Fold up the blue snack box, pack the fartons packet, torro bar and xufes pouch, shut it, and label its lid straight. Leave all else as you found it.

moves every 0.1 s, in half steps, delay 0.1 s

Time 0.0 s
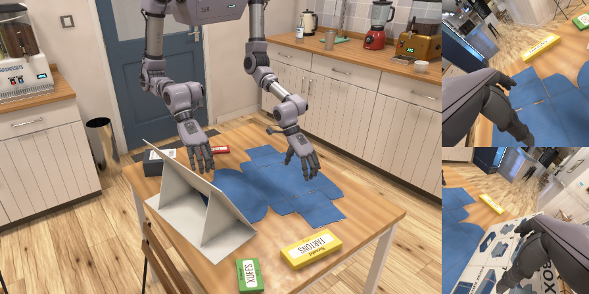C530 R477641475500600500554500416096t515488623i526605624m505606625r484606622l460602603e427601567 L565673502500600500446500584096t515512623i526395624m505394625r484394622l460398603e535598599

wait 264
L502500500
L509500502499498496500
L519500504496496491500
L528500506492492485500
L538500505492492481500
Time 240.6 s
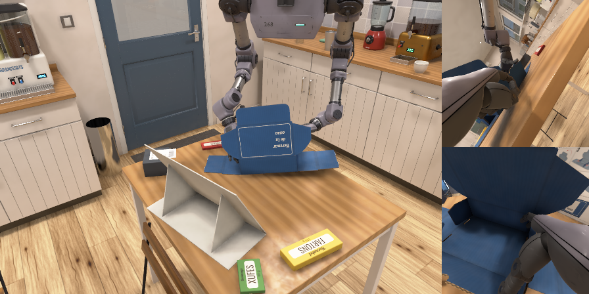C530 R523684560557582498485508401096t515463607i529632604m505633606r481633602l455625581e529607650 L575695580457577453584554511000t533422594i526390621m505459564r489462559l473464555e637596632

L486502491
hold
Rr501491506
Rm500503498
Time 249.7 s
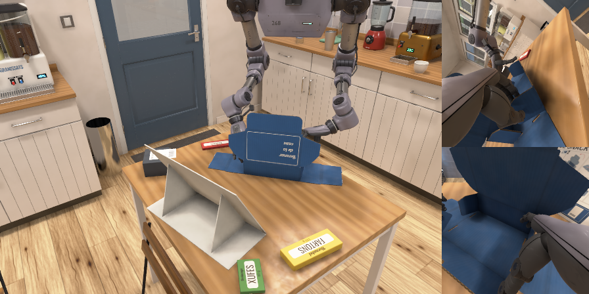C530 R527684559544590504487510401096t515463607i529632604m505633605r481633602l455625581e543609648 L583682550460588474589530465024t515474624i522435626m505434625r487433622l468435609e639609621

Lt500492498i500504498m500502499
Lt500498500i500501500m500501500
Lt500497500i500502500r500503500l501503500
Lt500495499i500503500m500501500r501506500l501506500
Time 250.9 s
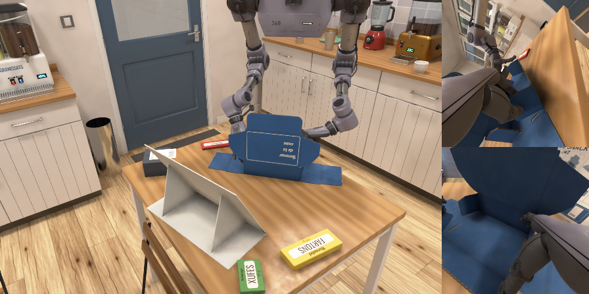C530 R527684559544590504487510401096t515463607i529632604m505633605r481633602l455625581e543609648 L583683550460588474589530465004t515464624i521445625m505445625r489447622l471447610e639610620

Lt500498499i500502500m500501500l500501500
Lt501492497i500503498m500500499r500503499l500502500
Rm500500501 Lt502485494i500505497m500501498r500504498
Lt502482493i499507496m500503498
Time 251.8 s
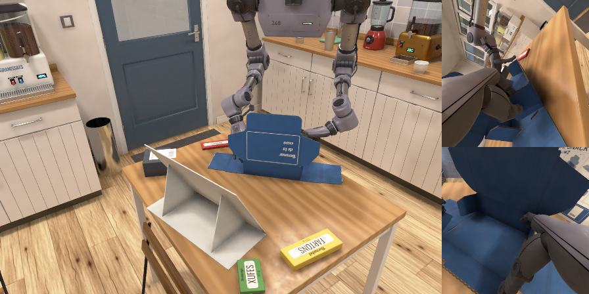C530 R527684559544590504487510401096t515463607i529632604m505633606r481633602l455625581e543609648 L583683550460588474589530465000t515461624i521447625m505447624r489449622l471450610e639610620

L493506496521494495500
L490506494525492494500
Rm500500499 L491508498527494494500
L491510498527494494500t501489496r500504498
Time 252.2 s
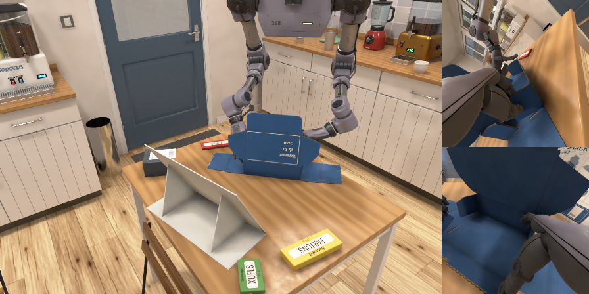C530 R527684559544590504487510401096t515463607i529632604m505633606r481633602l455625581e543609648 L582684549463591483591531471000t515462624i521447625m505447624r489449622l471450610e636611618

Rr500499501 L493512496527494494500t501487495i499507497
L493514497525492494500t501485495m500503499
L493514497525492494500t500490497i500506498m500502499
L494514499526494496500t500489496
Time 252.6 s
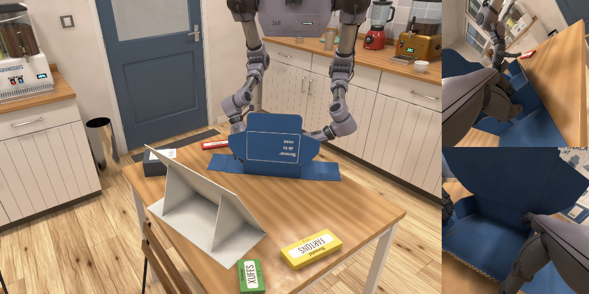C530 R527684559544590504487510401096t515463607i529632604m505633605r481633602l455625581e543609648 L581686549468595499593531481000t515461624i521447625m505447624r489449622l471450610e633614613

Rr500499501 L494516501526494496500t501487496i499508497m500503499
L498512499516496498500t501486494i499509496
L498506500506498499500t501486495m500504498
hold
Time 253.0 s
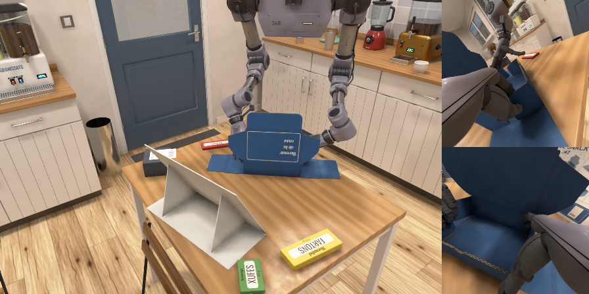C530 R527684559544590504487510401096t515463607i529632604m505633605r481633602l455625581e543609648 L580688550470595513595531490000t515460624i521447625m505447625r489448622l471450610e631615608

Lt501487496
Rm500500501
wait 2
R500504502496500499500
R499508502492500500500r500499501
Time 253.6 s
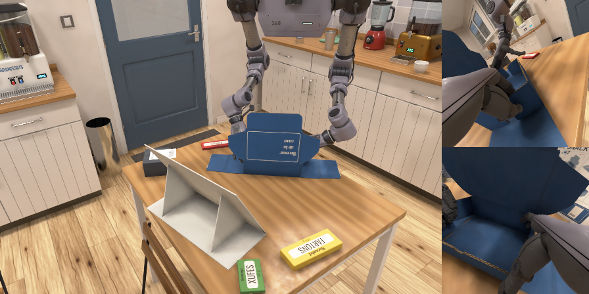C530 R527684559544590503487510401096t515463607i529632604m505633606r481633602l455625581e543609648 L580688550471595514595531491000t515460624i521447625m505447624r489448622l471450610e631616608

R499508504490500502500
R500508502490500502500
R500508502492500500500m500500499
R499508502492500500500
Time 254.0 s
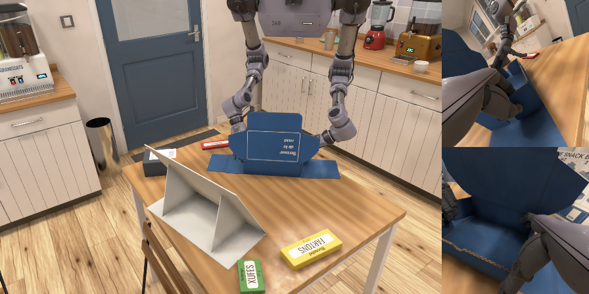C530 R527685559542590497487503401096t515463607i529632604m505633606r481632602l455625581e542609650 L580688550471595514595531491000t515460624i521447625m505447624r489448622l471450610e631616608

hold
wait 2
L500502502
Lt501490497i499507498m500503499r500504498
Rr500501500 Lt500497499i500502499m500501499r500501499
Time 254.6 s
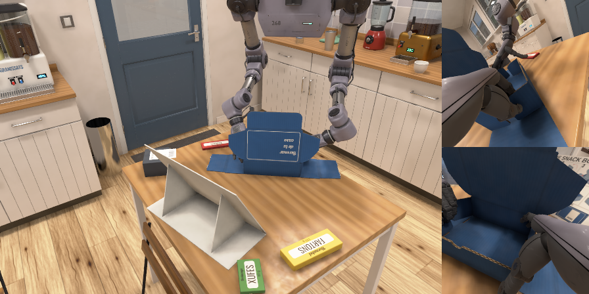C530 R527686559542590494487500401096t515463607i529632604m505633605r481632602l455625581e541608651 L580688550471595513595531491000t515460624i521447625m505447624r489448622l471450610e631616608

Lt500501500i500499500m500499500r500499500
R500502500 L499502502l500499500
Lt500501500i500499500m500499500r500499500l500498500
Rm500500501r500499500 Lt500501500m500499500r500499500
Lt500503500i500497500m500497500r500497500l499496500
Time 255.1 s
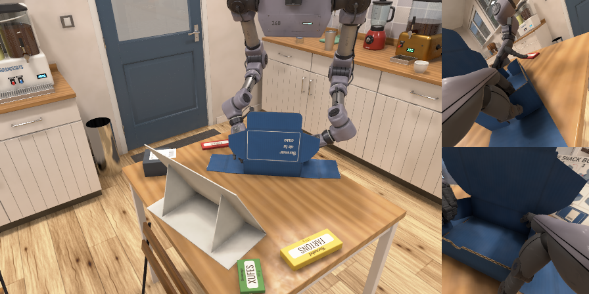C530 R527686559542590494487500401096t515463607i529632604m505633605r481634602l455625581e541609651 L580688550471595513595531491002t515462624i521445625m505445625r489446622l471448610e631615608

Lt500507500i501493500m500493500r499492500l499497499
Lt500511500i501490500m500490500r499490500l497486500
Lt500509500i501490500m500490500r499493499l498490500
Rt500499499 Lm500494501r499492499
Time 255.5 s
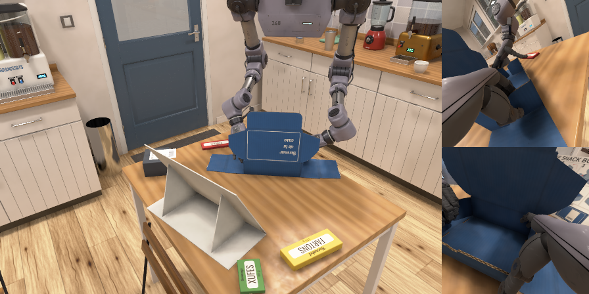C530 R527686559542590494487500401096t515463607i529632604m505634605r481633602l455625581e541609651 L580688550470595513595531491018t515470624i522437625m505437625r488438622l469440609e631615608

Ll499494500
Rm500499500 L502494500
L502470500499500502500
Rm500498500 L506442499496498507500
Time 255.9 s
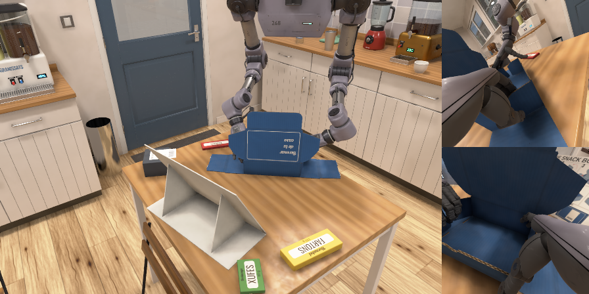C530 R527686559542590494487500401096t515462607i529632604m505634605r481633602l455625581e541609651 L580687550470595513595531491026t515474624i522433625m505433626r487432621l468432609e631615608

Rm500499501r500499501 L520434497494498508500
Rm500499501 L536442496494498508500
L553456490494498510500
L569468486496496509500
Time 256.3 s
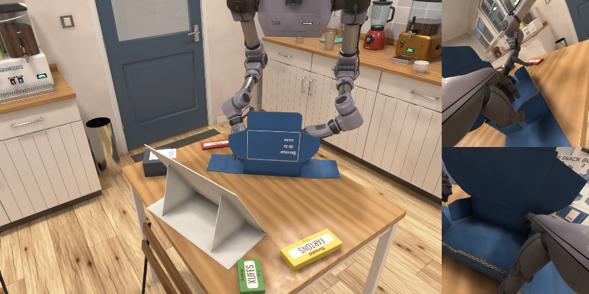C530 R527686559542590494487500401096t515462607i529632604m505633606r481633602l455625581e541609651 L584675549465593508593535490026t515474624i522433625m505433626r487432621l467432609e639613613

L576478484496496509500
L571482485496498507500
R500500500500500500500 L545490491
R500500500 L518496496499500502500
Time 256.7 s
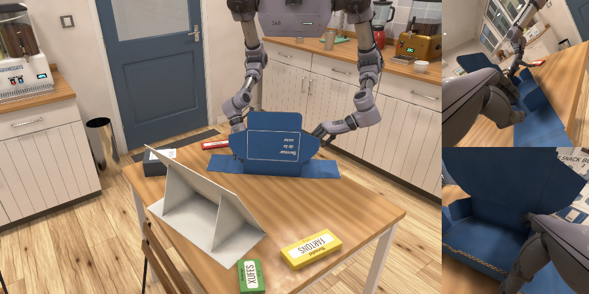C530 R527686559542590494487500401096t515462606i529632604m505633606r481633602l455625581e541609651 L598670546461592505591540491026t515474624i522433625m505433626r487432621l467432609e663606608

Rt499500500 L500500500
hold
hold
hold
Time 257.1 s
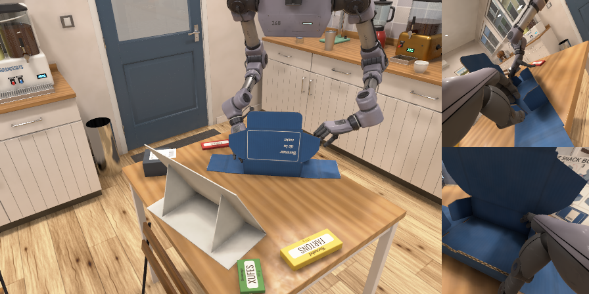C530 R527686559542591494487500401096t515462606i529632604m505633606r481633602l455625581e541608651 L599670545460591504591541491026t515474624i522433625m505433626r487432621l467432609e667605607

hold
Rm500500499 Lt515495500i501489501m500494501r500500501
Lt539476492i503464498m500472504r499487503l499496500
Lt550456477i506440485m500440496r496461500l496481498
Rm500501500 Lt537442461i506441475m500427480r495443490l492464491
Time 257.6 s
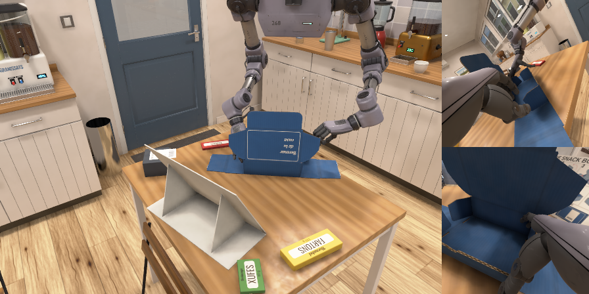C530 R527686559542590494487500401096t515462607i529632604m505632605r481633602l455625581e541608651 L599670545460591504591541491034t541463622i524411626m505417629r487425624l467429609e667605607

Lt504441457i504461476m500448478r494443478l491457481
Lt486460470i502481484m500475484l493469482
Rm500501500 Lt491485489i501495496m500490491r498483488l496484487
Rr500499500 Lt495499501i500503504m500503503r499493494l498493493
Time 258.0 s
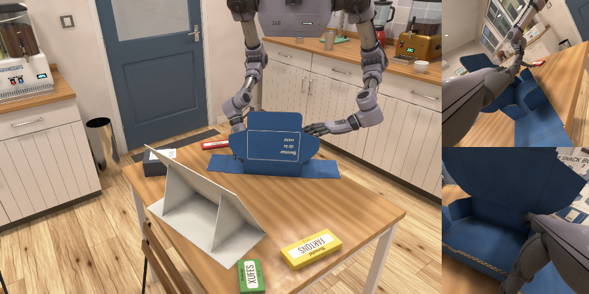C530 R527686559542591494487500401096t515462607i529632604m505633606r481633602l455625581e541608651 L599670546460591504591541491028t559399576i530359600m505353608r481363605l457385592e667605607

Lt496508510i499511510m500550520r502523514l501505504
Lt488514515i498521516m500599500r507578513l509543515
Lt479519515i498519513m500598458r509602474l516578495
Rt500499499 Lt480516510i498520512m500560441r506575444l515573462
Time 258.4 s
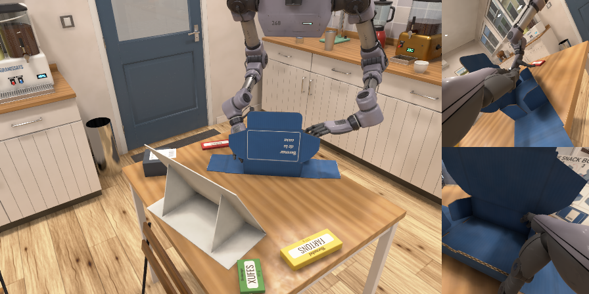C530 R527686559542590494487500401096t515462607i529632604m505634606r481633602l455625581e541608651 L599670545460591504591540491000t551408588i528374613m505425622r485410622l462406603e667605607

Lt487510505r502531446l507540453
Rm500499500r500500501 Lt495505502r500503475l501509471
Lt497502500i500503501m500500493
L506504499500498500500m500499495r500499495l500500495
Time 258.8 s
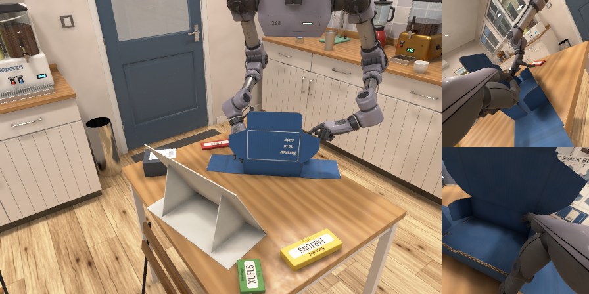C530 R527686559542590494487500401096t515462606i529632604m505633606r481633602l455625581e541608651 L599670545460591504591541491000t535421595i526389622m505461568r489464563l473464559e667605607

L541520492500494500500
L581536487500490500500
L606544481500486500500
Rr500499500 L606546481500486500500
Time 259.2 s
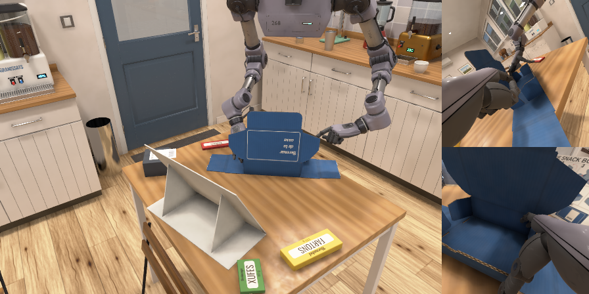C530 R527686559542590494487500401096t515462606i529632604m505633605r481633602l455625581e541608651 L610675544460591503591541495000t533422594i526390622m505460564r489463558l473464554e674601604

L602550480498486500500
L596556479498488500500
L584574480
L566588482
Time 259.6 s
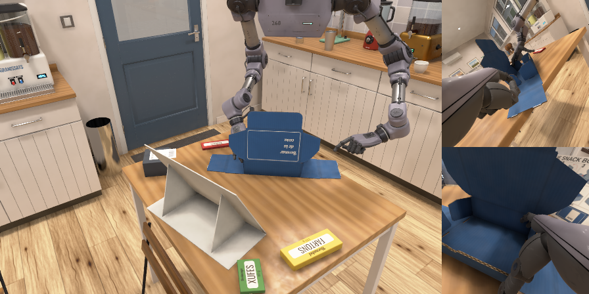C530 R527686559542590494487500401096t515462606i529632604m505633605r481633602l455625581e541608651 L631686539459591498591541504000t533422594i526390622m505460564r489463558l473464554e684595595

Rr500499501 L540602488
L519602495501500498500
L492570502
Rt500500499m500501500 L476530504
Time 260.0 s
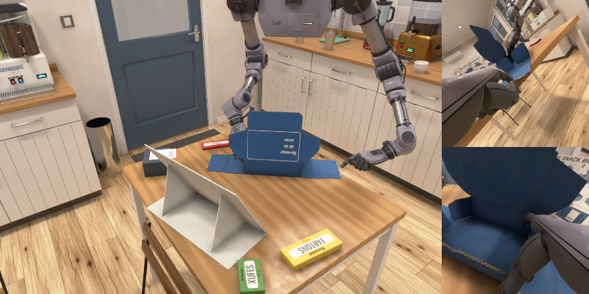C530 R527686559542591494487500401096t515462606i529632604m505633605r481633602l455625581e541608651 L638706537459591498591541504000t533422594i526390622m505460564r489463558l473464554e673606583

Rt500500499 L471506507
Rt500500499 L471496507
Rt500499499 L478482503500502498500
Rt500499499 L487468499499504496500
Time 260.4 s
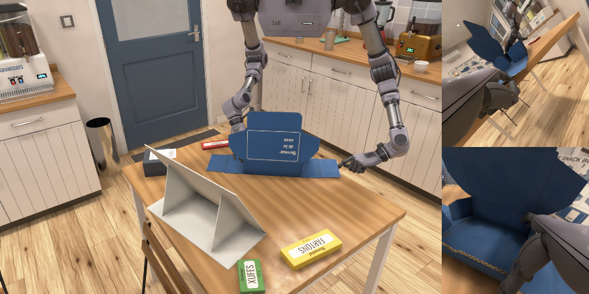C530 R527686559542591494487500401096t515463607i529632604m505634605r481633602l455625581e541608651 L633706538460591499591540504000t533422594i526391622m505460564r489463558l473464554e668608583

Rm500499500 L492466500i500498499
Rt500499499 L488468501500504500500
L481466498500506500500i500497499
L477462497500510500500i500496498
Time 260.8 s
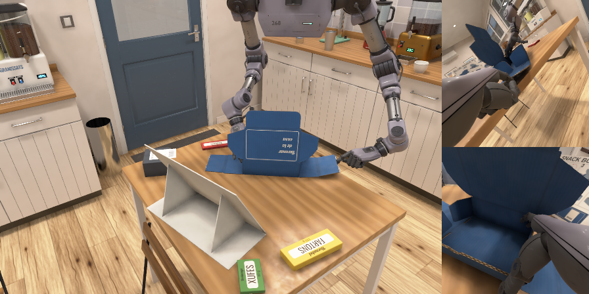C530 R527686559542591494487500401096t515462607i529632604m505633605r481634601l455625581e541608651 L631700538461592500592539501000t533422594i526392622m505460564r489463558l473464554e672605589

L469456499500510500500
Rr500497502 L465456500500508500500i500496498
L475472500500506500500
Rr500496503
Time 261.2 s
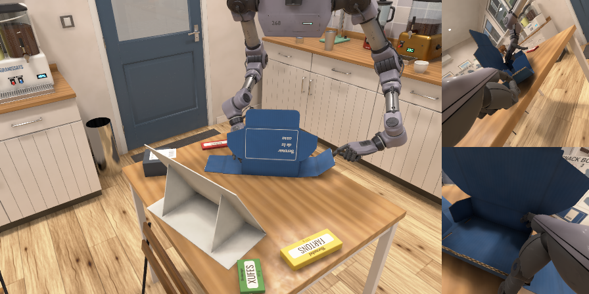C530 R526686559542591494486500401096t515462606i529632604m505633605r481634601l455625581e541608651 L625691538461592502592539495000t533422594i526390621m505460564r489463558l473464554e675603592

L498500499
hold
Rr500496503 Li500498500
R503496495501498498500r500495503
R502494491506498499500r501495504
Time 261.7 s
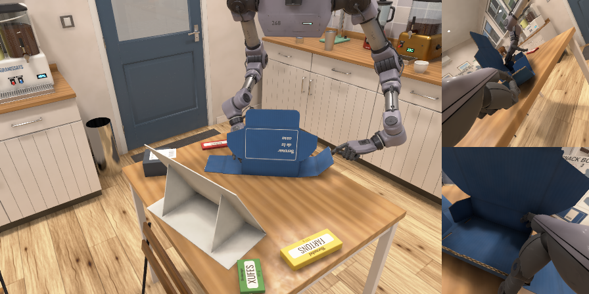C530 R526686559542591494486500401096t515462606i529632604m505633606r481634601l455625581e541608651 L624690538461592502592539494000t533422594i527389621m505460564r489463558l473464554e675603592

R499490488508498498500
R500492490508498498500 Li500499500
R499496494r500499500
R500498498502500500500r500500499
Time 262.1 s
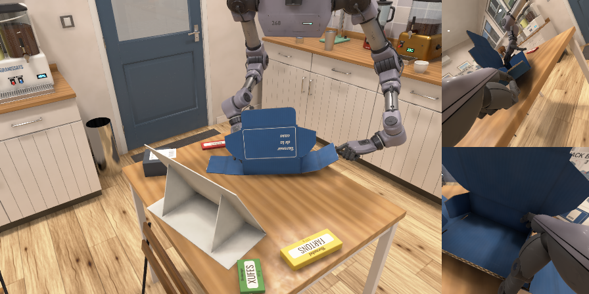C530 R527685558543590499487505401096t515462606i529632604m505633606r481630604l455625581e542609649 L624691538461592502592539494000t533422594i527388621m505460564r489463558l473464554e675603592

R500500500r500501499 Li500499499
hold
Rr500502499 Li500499499
Rt500501500 Li500501500
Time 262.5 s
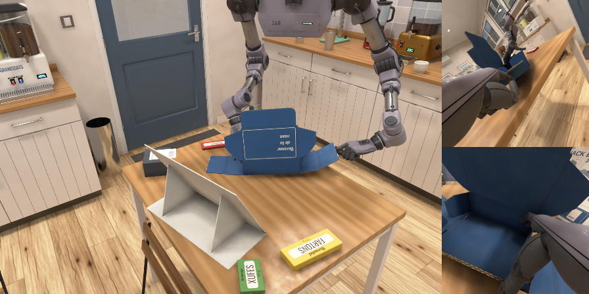C530 R527685557543590499487506401096t515462606i529632604m505633605r481631603l455625581e542610648 L624691538461592502592539494000t533422594i527387621m505460564r489463558l473464554e675603592

Rt500501500r500502499 L498500500500500498500i500502500
Rt499500500 L489494505500498490500i500503501
Rt500499499 L479488507500498482500
L471484509499500478500
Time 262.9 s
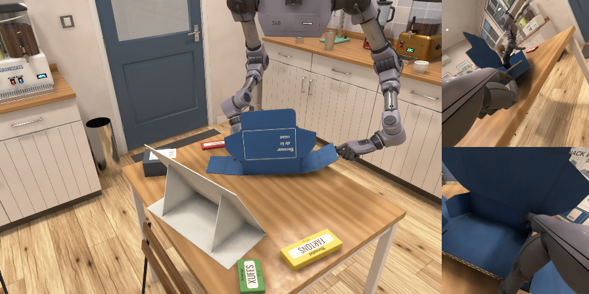C530 R527685557543590499487506401096t515463607i529632604m505633605r481633602l455625581e542610648 L624690538463593502593537494000t533422594i526390621m505460564r489463558l473464554e675603593

L468480505499502480500
L464474504499502486500
L460472505498502492500
L453472509500502498500
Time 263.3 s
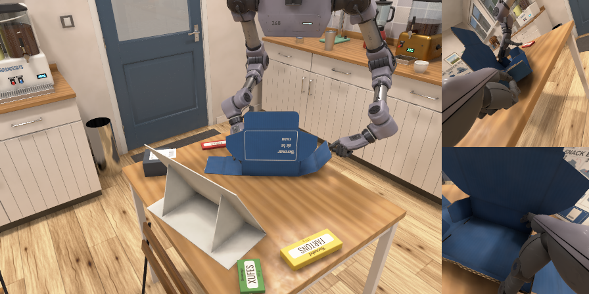C530 R526685557543590499486506401096t515463607i529632604m505633605r481634602l455625581e542610648 L618686540476597502597524493000t533422594i526391622m505460564r489463558l473464554e671604600

L451476510500502502500
L448478508501502506500i500498499
L452482507502502508500
L468490505
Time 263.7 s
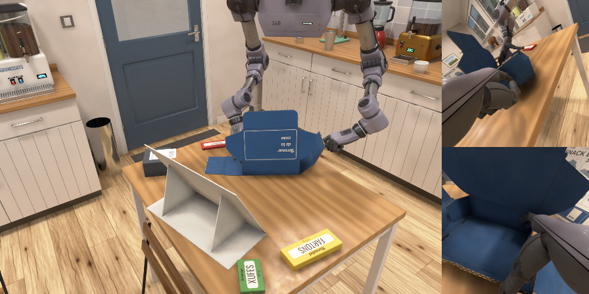C530 R527685557543590500487506401096t515462606i529632604m505633605r481633602l455625581e542610648 L608681541475597502597525492000t533422594i526392622m505460564r489463558l473464554e665607605

Li500497499
Rr500499501
hold
hold
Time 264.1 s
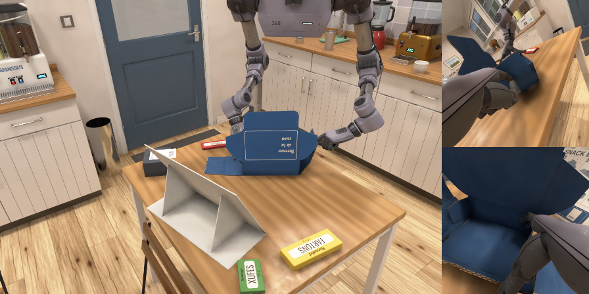C530 R527685557543590500487506401096t515462606i529632604m505633605r481634602l455625581e542610648 L604680542473596503596527492000t533422594i526390621m505460564r489463558l473464554e661608606

L527496500499498502500i500498499
Rr500498501 L551490500499494504500
L560482500501494506500i500498499
Rm500500501 L541474499501498506500
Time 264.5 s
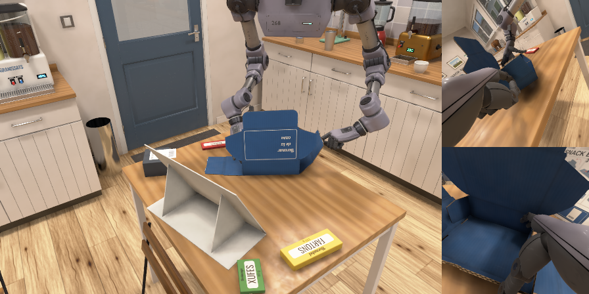C530 R527685557543590500487506401096t515462606i529632604m505633605r481633602l455625581e542610648 L611679542471596502596529494000t533422594i527389621m505460564r489463558l473464554e669604605

L504470499499500506500
L472472503i500499500
L440474506501500506500
L421478506501500506500
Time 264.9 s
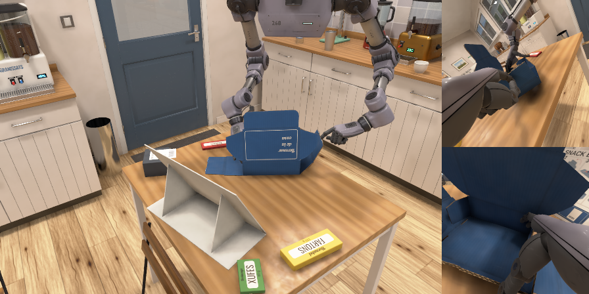C530 R527685557543590499487506401096t516462606i529632604m505634606r481633602l455625581e542610648 L610673542468595502595532494000t533422594i527389621m505460564r489463558l473464554e676599604

Rm500499500 L417484507499500506500i500500501
Rt499500500r500499500 L420492509i500499500
L432504508501500504500
Rm500500499 L444508505501500504500
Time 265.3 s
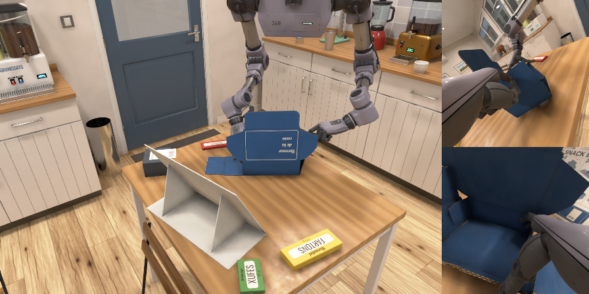C530 R527685557543590499487506401096t515462606i529632604m505633606r481633602l455625581e542610648 L594670544464593502593536494000t533422594i526390622m505460564r489463558l473464554e659607610

L468506503i500498499
Rr500500501 L488502501500500502500
hold
hold
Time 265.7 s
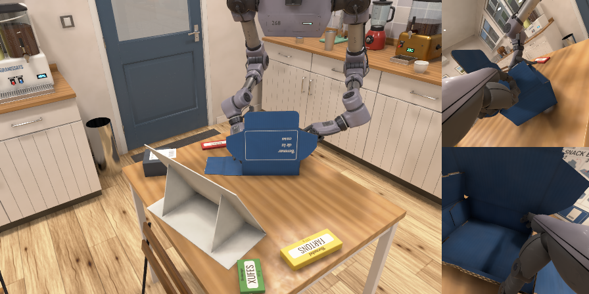C530 R527685557543590499487506401096t515462607i529632604m505633605r481633602l455625581e542610648 L588671544463593502593538494000t533422594i527389621m505460564r489463558l473464554e649611612

Li500499499
Rt501500500m500501500
hold
R500500498t500501501i500499501r500497503l501498503 Li500500499
Rt500505504i500497502m500498501r500498502l500498502
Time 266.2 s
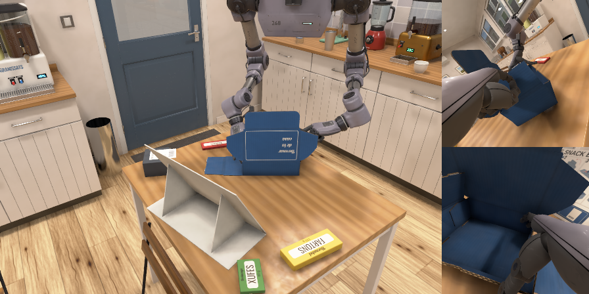C530 R527685557543590499487506401096t515462607i529632604m505633605r481633602l455625581e542610648 L588671544462593502592538494000t533422594i527389621m505460564r489463558l473464554e649611612

R498498499t500506505i500496503r500496504l501497504
R498498499t500507505i500496503m500498501 Li500498500
R498496499t499506504i500496503m500497502r501493506l501497505
R498496499t499506504i500496503m500497502
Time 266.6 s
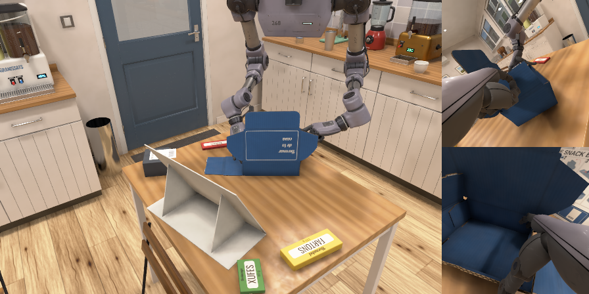C530 R526684557543590499487506401096t516467610i529628608m505631607r481632604l456622585e542610648 L588671544462593502592538494000t533422594i526390621m505460564r489463558l473464554e649611612

R496498499t499507504i500495503m500497502r501492506l501496505 Li500500501
R496498499t499510506i500493505m500495504l501497503
R498498499t499510505i500494504r501492506l501497503
R498498499t499510505i500495504m500496503r501492505 Li500500499
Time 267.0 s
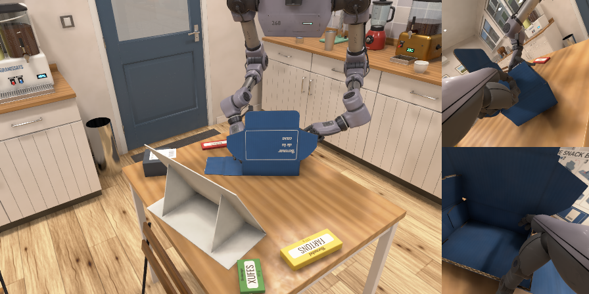C530 R525683557543590500487506401096t516473615i528622612m505625611r482628608l457617591e541610648 L588671544462593502592538494000t533422594i526390622m505460564r489463558l473464554e649611612

Rt499510505i500496503r501493505l501497502 Li500500499
R498502499t498509505i500496503m500497502r501493504l500498502 Li500499499
Rt498509504i500495502m500497502r501493504l500498502 Li500498499
Rt498509504i500495502m500497502r501493504
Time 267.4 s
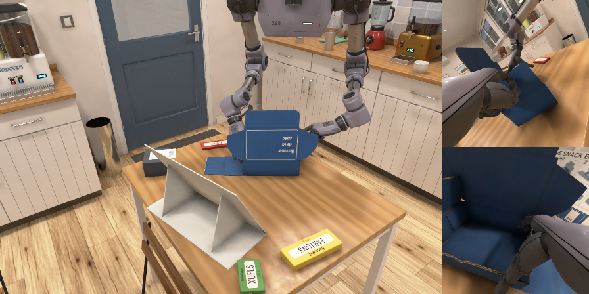C530 R525683556543590499487506401096t517482620i527616616m505621614r482624611l457615594e541610648 L588671544462593503592538494000t533422594i526391621m505460564r489463558l473464554e649611612

R500504500t498506503i500497501l500498502
Rt498499500i501501500m500500501r501494504
R502504501500498498500t499493497i501504499r501493504l500498502 Li500499500
Rt499494498i501503500
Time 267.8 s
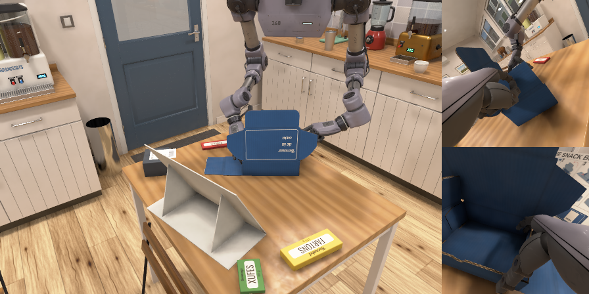C530 R525683556543590499487505401096t515487622i527614617m505619616r482623612l458613596e541610648 L588671544462593502592538494000t533422594i526390621m505460564r489463558l473464554e649611612

Rt500498499i500500501m500499501r501493504l500498501
Rt500502501i500498501
Rt500504501i500497501m500498501
Rt500505502i500497501m500498501r501492504l500499501
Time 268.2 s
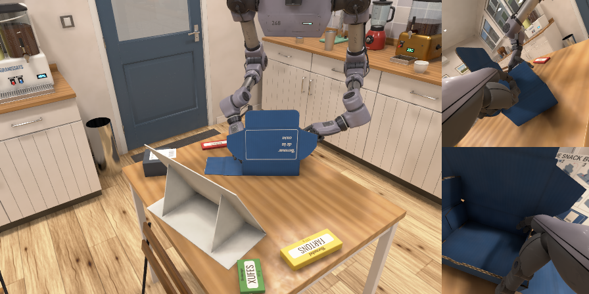C530 R524683556542591498487504401096t515483621i527615618m505619616r482622613l458610597e540610648 L588671544462593502592538494000t533422594i526390621m505460564r489463558l473464554e649611612

R503506503501500498500t500506502m500498501
R503506505500500498500t500507502i500497501m500498501
R504508507498500499500t500507502m500498501
R504508509497500497500t499507502i500498501m500498501
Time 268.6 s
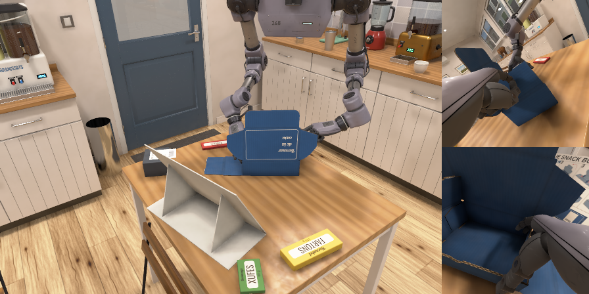C530 R524683556542591497487503401096t516487622i527611619m505617617r482621614l459609598e540610649 L588671544462593502592538494000t533422594i526390621m505460564r489463558l473464554e649611612

R504508509t499507501i500496503m500495503r501491504l500498501
R503506505500500498500t500504500i500497502r501489506l501496503 Li500498500
Ri500497502m500495503
Rt500500499i500499501r501489505 Li500498499
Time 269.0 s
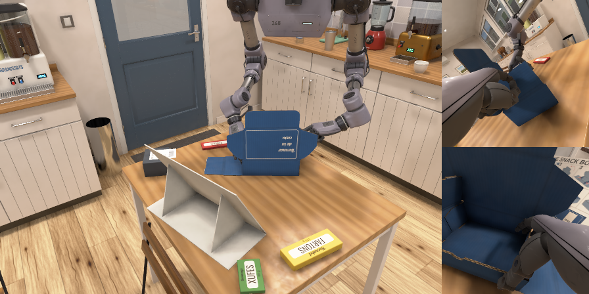C530 R524683556542591494486500401096t515492623i526608621m505615619r483620615l459607600e540609650 L588671544462593502592538494000t533422594i526390622m505460564r489463558l473464554e649611612

R503506505t500497499i500502500m500498502 Li500499499
Rt500495498r501490504l500499501
R503506505503498497500t500494498i500502499r501490505l500498501 Li500498499
Rt500489496i501506498m500501500r500497500l499504497 Li500501500
